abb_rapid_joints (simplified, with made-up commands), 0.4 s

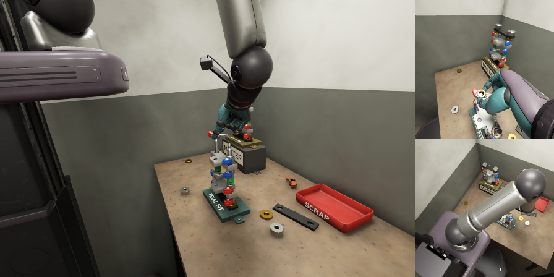R joints 39 58 10 110 -128 -46 66, 378 -23 216, -36 37 -86, 72 70 0, 8, tips 16 31 124, 16 63 125, 7 45 63, -10 43 56, -22 42 51. Torso joints 901. Base. Camera 165 -512 372, 33 89 -30, 93 -36 -6
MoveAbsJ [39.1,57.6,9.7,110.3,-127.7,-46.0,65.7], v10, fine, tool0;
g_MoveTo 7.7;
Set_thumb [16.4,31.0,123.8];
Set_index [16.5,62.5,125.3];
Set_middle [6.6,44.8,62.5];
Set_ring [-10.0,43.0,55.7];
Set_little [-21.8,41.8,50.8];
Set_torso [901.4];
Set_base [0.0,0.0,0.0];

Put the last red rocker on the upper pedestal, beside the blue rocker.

MoveAbsJ [39.8,64.1,10.1,107.5,-126.0,-43.2,61.6], v100, fine, tool0;
g_MoveTo 0.0;
Set_thumb [18.0,45.7,119.0];
Set_index [18.4,47.0,120.1];
Set_ring [-10.1,43.3,55.6];
Set_little [-21.4,41.8,50.7];
